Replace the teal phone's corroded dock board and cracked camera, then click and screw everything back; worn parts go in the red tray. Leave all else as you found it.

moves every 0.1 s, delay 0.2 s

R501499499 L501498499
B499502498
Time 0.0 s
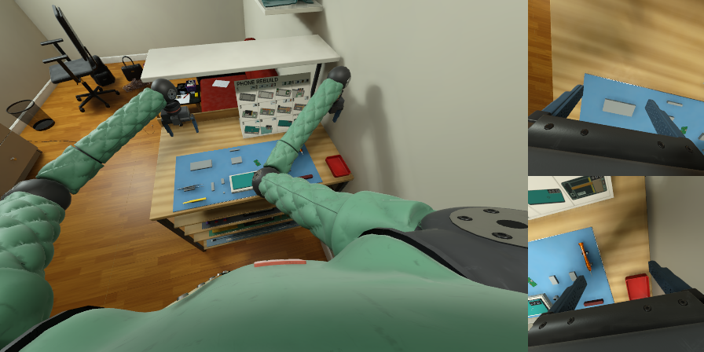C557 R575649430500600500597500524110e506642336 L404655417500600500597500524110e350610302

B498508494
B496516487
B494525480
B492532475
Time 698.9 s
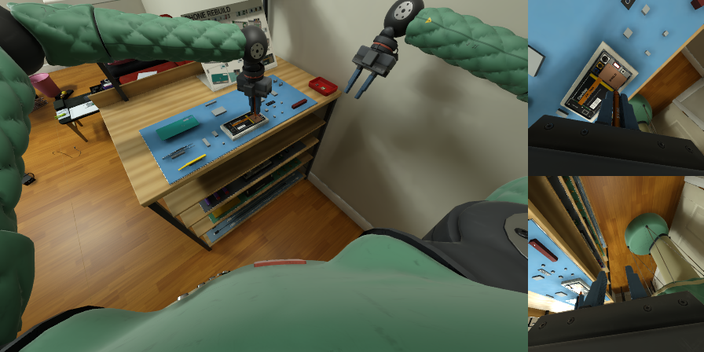C557 R576592396461587469562500422033e677557316 L492610399500600499586500449012e381532343

L499500498500556499500e503511503
L499500498501555500500
L500500499501555500500e504508503
L500500499500556500500
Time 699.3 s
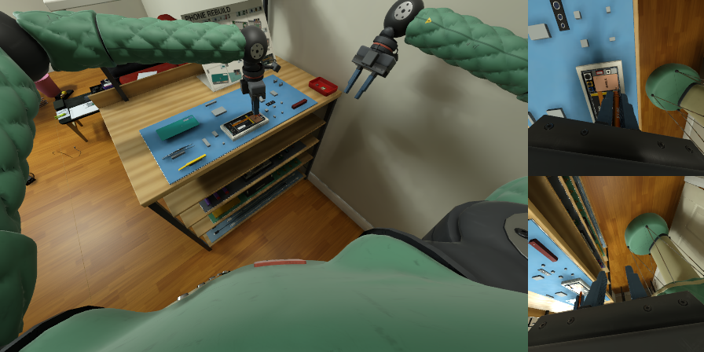C557 R576592396461587469562500422033e677557316 L492610399500600499521499402012e380535343

L500500499500555500500e504510503
L499500498500555500500
L499500498500555500500e502509502
L499500499500554500500
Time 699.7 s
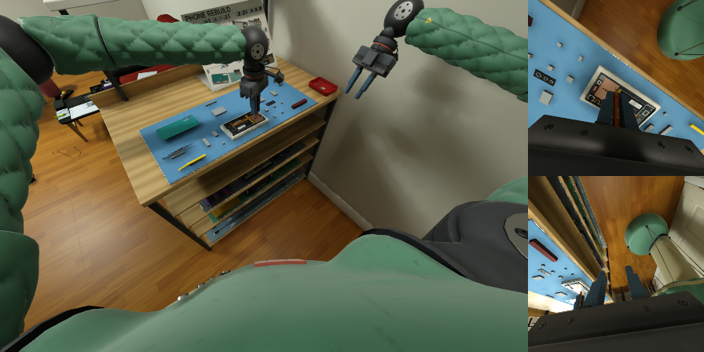C557 R576591396461587469562500422033e677557316 L492610399499600500441500419012e380537343

L499500499500555500500e504509503
L500500499500556500500e505506503
L500500499500555500500
L499500499500555500500e503507502
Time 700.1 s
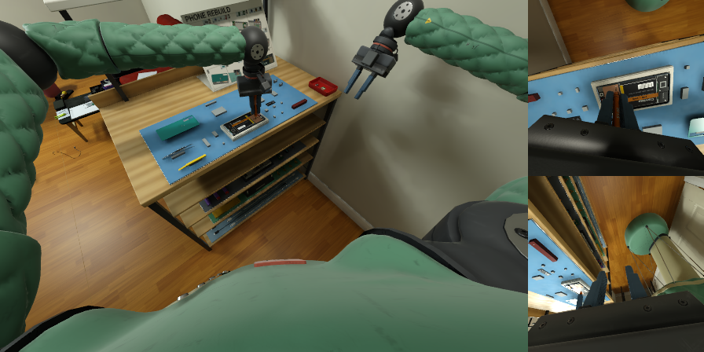C557 R576592396461587469562500422033e677557316 L492610399500600500401500488012e379540343

L499500499500554499500
L499500499500553499500
L499500498500540500500e505505503
L499500498500523500500
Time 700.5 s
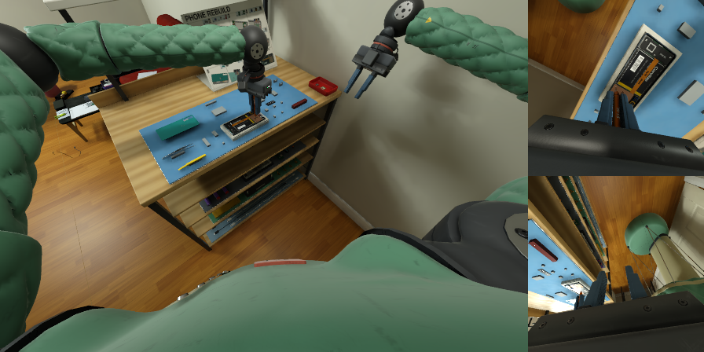C557 R576591396461587469562500422033e677557316 L492610399500600500424500564012e379541343

L499500499500511500500
hold
hold
L499498499500496500500
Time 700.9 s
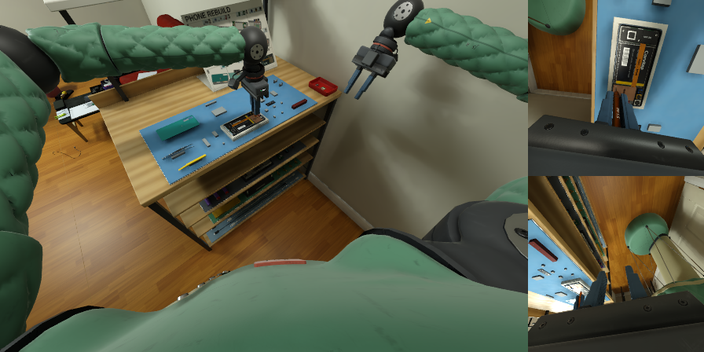C557 R576592396461587469562500422033e677557316 L492610399500600500447500585012e379542343

L499497498500489500500
L499497498500471500500
L500497499501454500500e506500503
L500497499501447500500
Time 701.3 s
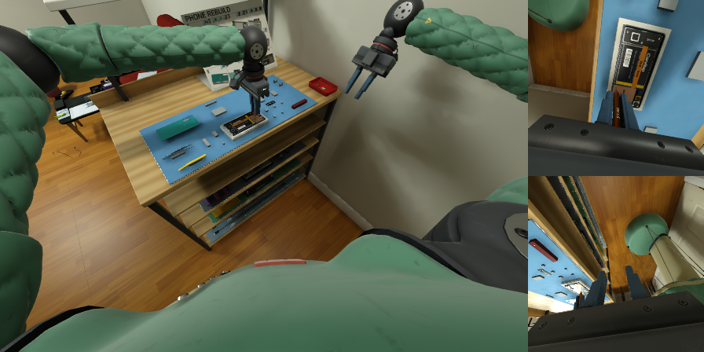C557 R576592396461587469562499422033e677557316 L492610398500600499437501578012e379542343

L499497499500445500500e507496503
L499499499500445500500
L499498499500445500500
L499499498500444500500e506499503
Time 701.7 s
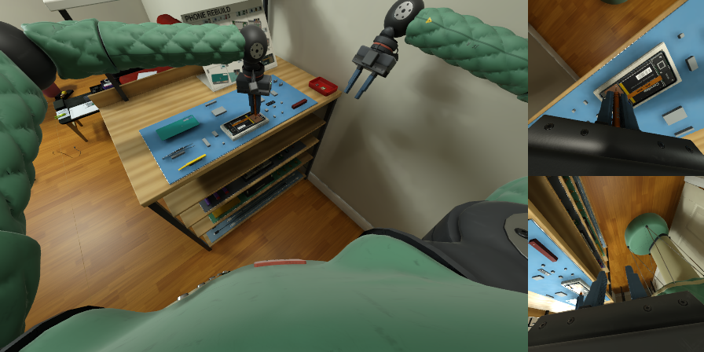C557 R576591396461587469562500422033e677557316 L492609399500600500400500510012e379540343

L499499498499445500500
L500498498500445500500e506499503
L500499499500445500500e507497503
L500498499500444500500
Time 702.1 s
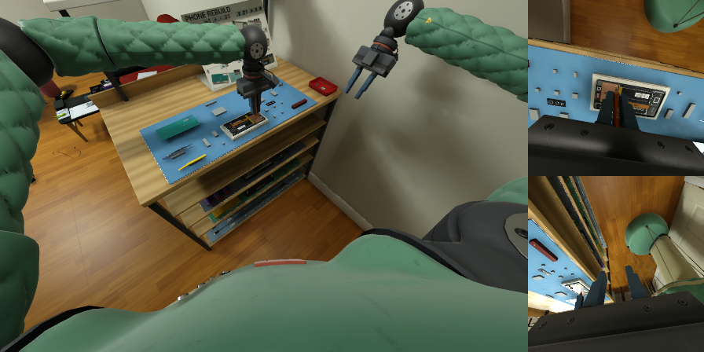C557 R576592396461587469562500422033e677557316 L492610398500600500425500433012e379538343

L499498499500445500500
L499498499500446500500e506499503
L499499499500446500500
L500498499500445500500e507496503
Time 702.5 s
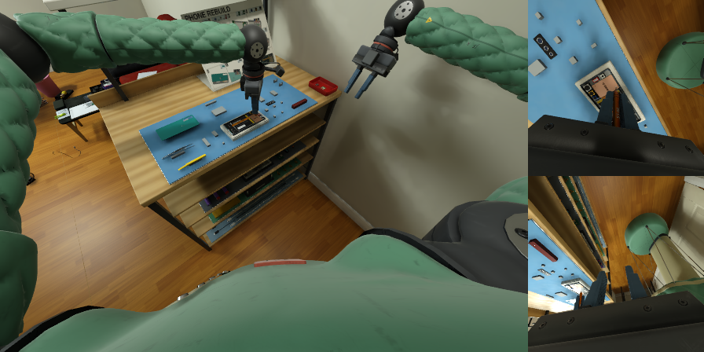C557 R576591396461587469562500422033e677557316 L492610399500600500499500400012e380536343

L500499498499445500500
L500498499500445500500e507497503
L499499499500445500500e506495502
L499498499500445500500
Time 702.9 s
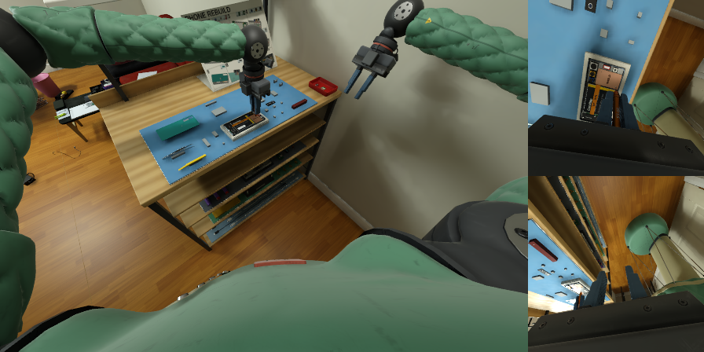C557 R576592396461587469562500422033e677557316 L493610398500600499573499431012e380533343

L499498498500444500500e505497502
L499498499500444500500
L499498499500445500500e506495502
L499499499500445500500
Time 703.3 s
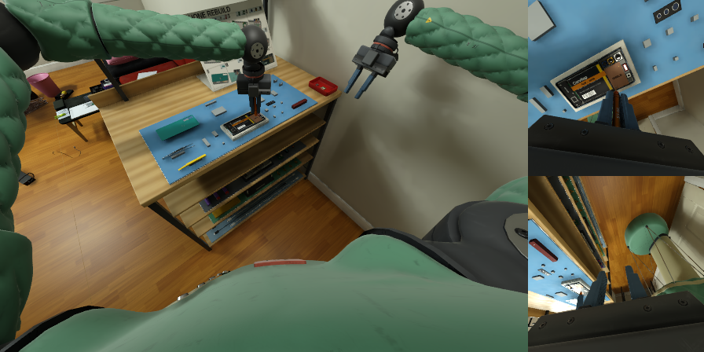C557 R576592396461587469562500422033e677557316 L492610398500600500600500507012e381530343

L500498499500445500500e507493502
L499498498500445500500
L499498499500446500500
L499498499500445500500e508493502
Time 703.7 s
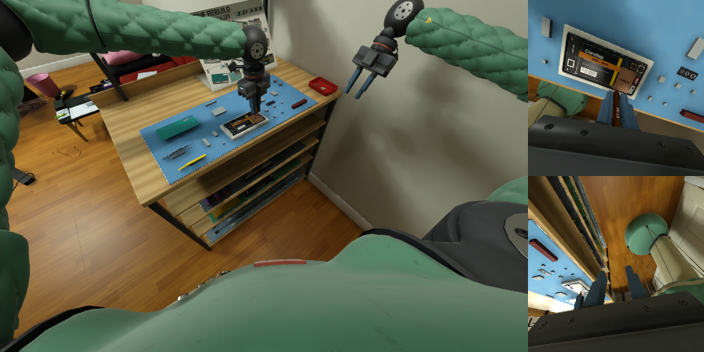C557 R576592396461587469562500422033e677557316 L492610398500600499562500578012e382526342

L499498499500448500500
L500498499500463500500
L500499499500482500500
L499499499500493500500
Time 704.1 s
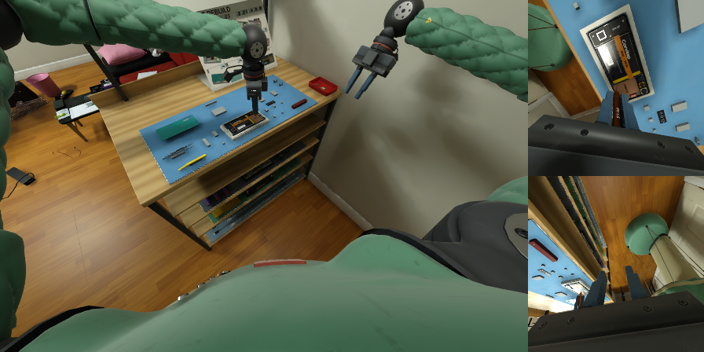C557 R576591396461587469562500422033e677557316 L492610399501600500490500599012e383521342

hold
hold
hold
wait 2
L500499498
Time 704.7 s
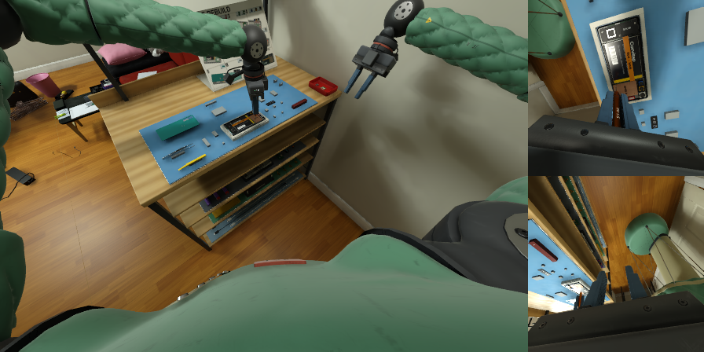C557 R576591396461587469562500422033e677557316 L492610399501600499480501598012e384521342

hold
L500498499
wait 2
L499500499501501500500
L499502499501506500500
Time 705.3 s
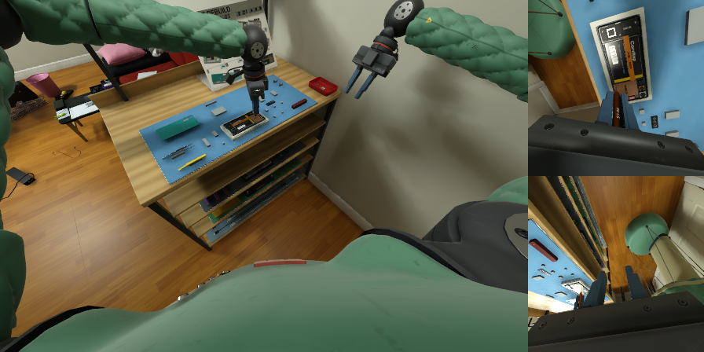C557 R576591396461587469562500422033e677557316 L493610399501600499480501598012e384521342

L499501498500524500500e504509504
L499500498500544500500
L499500499500554500500e502517505
L499500499500555500500
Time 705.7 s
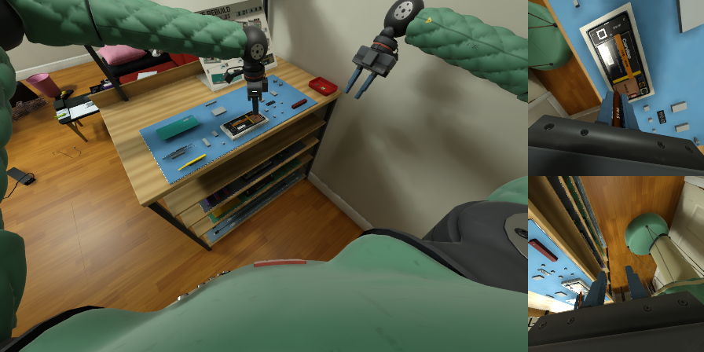C557 R576591396461587469562500422033e677557316 L493610399500600500504500600012e384521342

L499500499500555500500e502514504
L499500499500556499500
L499500499500555500500e502515504
L499500499500556500500
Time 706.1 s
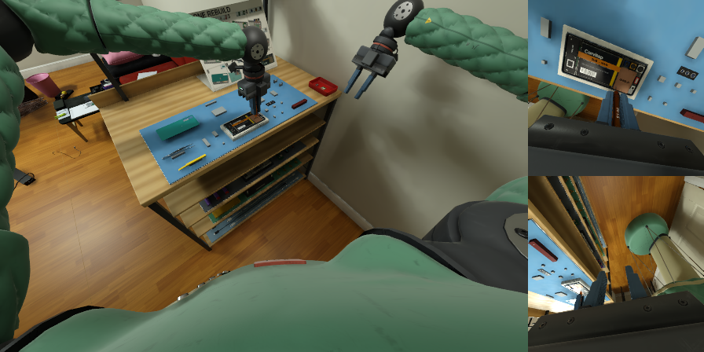C557 R576592396461587469562500422033e677557316 L493610399500600500576500565012e382526342

L500500499500556500500e503514504
L500500499500555499500e502513503
L499500499501555499500
L499500499501555499500e503510503
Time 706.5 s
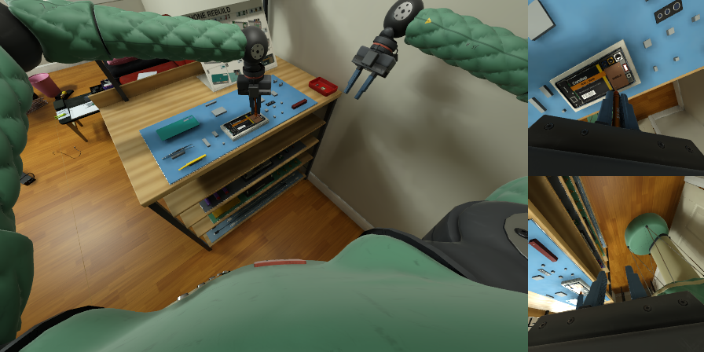C557 R576592396461587469562500422033e677557316 L493610399500600499599500487012e381530343

L500500499500556500500
L500500499500556500500
L500500498500556499500e503512503
L499500498501555499500
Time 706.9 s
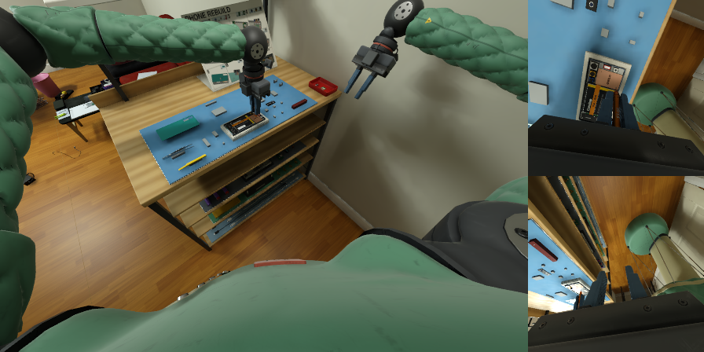C557 R576592396461587469562500422033e677557316 L493610399500600499558499418012e381533343

L500500499501554500500e504508503
L500500499500554500500
L500500499500556500500e504509503
L499500498500555499500
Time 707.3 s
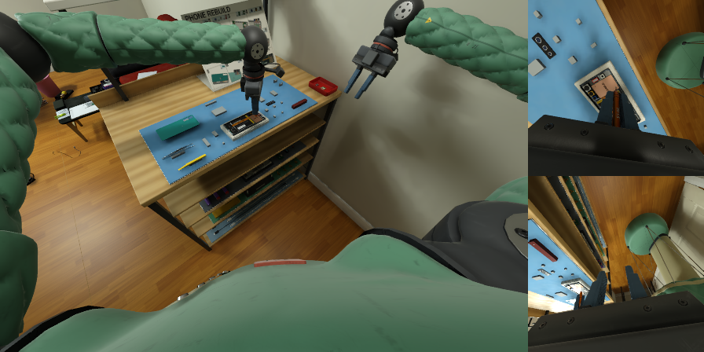C557 R576591396461587469562500422033e677557316 L493610399500600499479499402012e380536343

L499500499500556499500e504509503
L499500499500556499500
L500500499501556500500e504509503
L500500498501556500500
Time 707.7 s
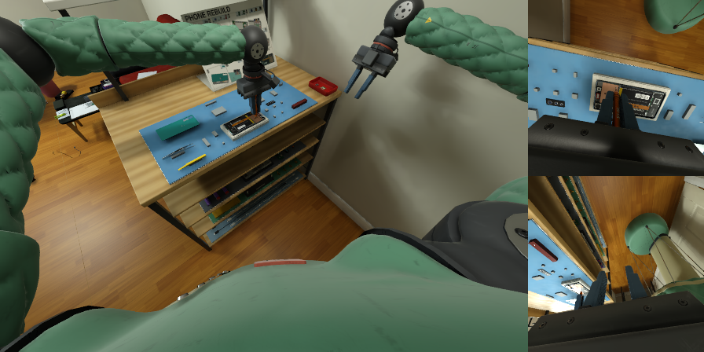C557 R576591396461587469562500422033e677557316 L492610399500600499414499449012e380538343

L500500499500554499500e505507503
L499500499500554499500
L499500499500555499500
L499500498500553500500e505507503
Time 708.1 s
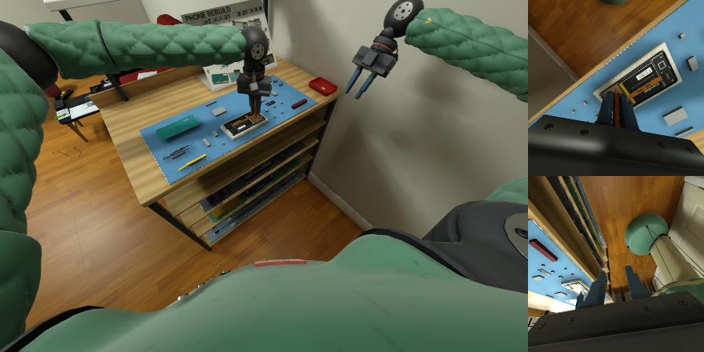C557 R576591396461587469562500422033e677557316 L493610399500600500404500529012e380540343

L499500499500540500500
L499500499500523500500
L499500499500510500500
hold
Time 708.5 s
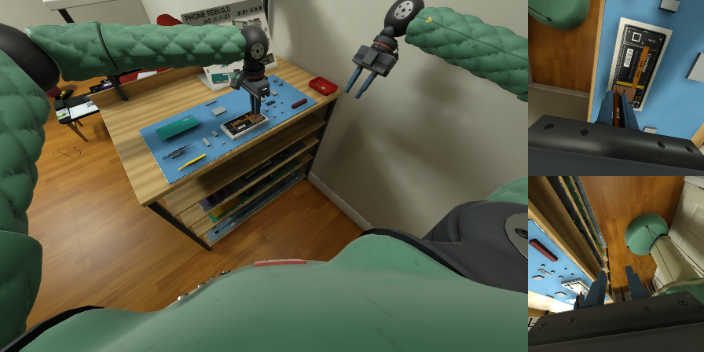C557 R576591396461587469562500422033e677557316 L492610399500600500443500582012e379541343

hold
L499498499501496500500
L499497499501489500500
L499497499500471500500e504498502
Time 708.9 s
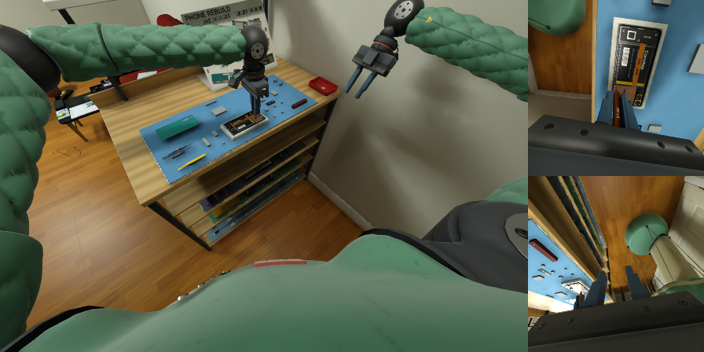C557 R576591396461587469562500422033e677557316 L493610399500600500447500585012e379542343

L500497498500454500500
L500497498500447500500e506499503
L499498498500446500500
L499498499500445500500e506500503
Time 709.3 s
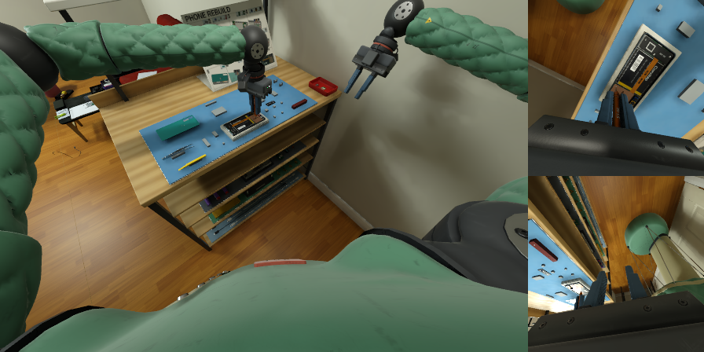C557 R576592396461587469562500422033e677557316 L493610398500600500412500548012e379541343

L499499499500445500500
L499499499500445500500e507497503
L499499499500445501500
L500498499500444501500
